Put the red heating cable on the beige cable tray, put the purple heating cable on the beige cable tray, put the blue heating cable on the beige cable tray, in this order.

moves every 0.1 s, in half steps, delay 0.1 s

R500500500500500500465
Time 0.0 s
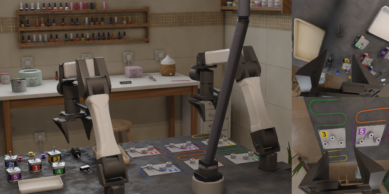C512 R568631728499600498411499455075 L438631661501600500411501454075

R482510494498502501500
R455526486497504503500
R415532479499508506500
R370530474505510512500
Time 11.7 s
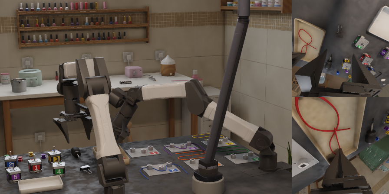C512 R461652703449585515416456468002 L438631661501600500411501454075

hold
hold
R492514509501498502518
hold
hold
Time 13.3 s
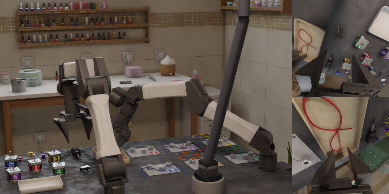C512 R466649703452587513415458467040 L438631661501600500411501454075

R664428523495498465500
R682462526494498455500
R687488523491498448500
R686500518490496446500
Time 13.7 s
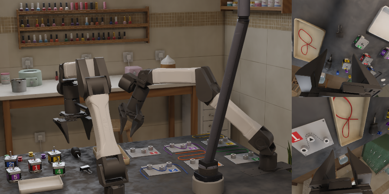C512 R484638708462592512411467469040 L438631661501600500411501454075

R682502514488494445500
R677500510490494446500
R656498507492494452500
R626498505495494460500
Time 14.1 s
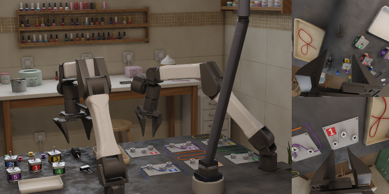C512 R506642711485599506405488470040 L438631661501600500411501454075

R578502506501494476500
R533508509506496492500
R511512507506496501500
R498512507
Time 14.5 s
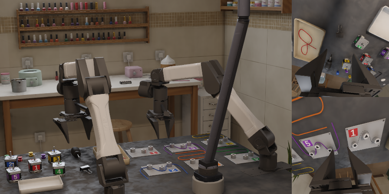C512 R518645711499600503405500470040 L438631661501600500411501454075

R492502509506498508500
hold
hold
hold
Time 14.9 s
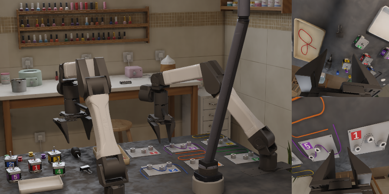C512 R517648711499600503405500469040 L438631661501600500411501454075

R489514512498498507481
R486540514492496506500
R492562509487496503500
R501580502483496498500
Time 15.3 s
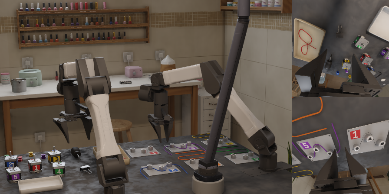C512 R517649712497600503405498469021 L438631661501600500411501454075

R507586499486498496500
R509578495491498495500
R506560495
R500546497
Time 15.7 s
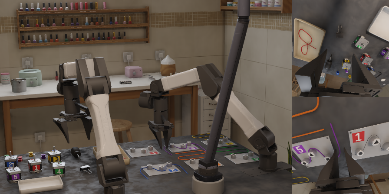C512 R517657712499600498405499469021 L438631661501600500411501454075

hold
R499542498499500498500
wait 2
R500542500499500498497
hold
R500542500497500500497
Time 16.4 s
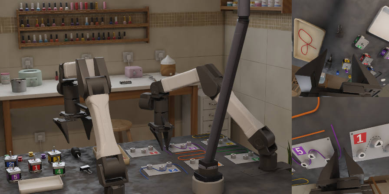C512 R517657712499600498405499469019 L438631661501600500411501454075

hold
R500542500497500500497
hold
R499542498499500498497
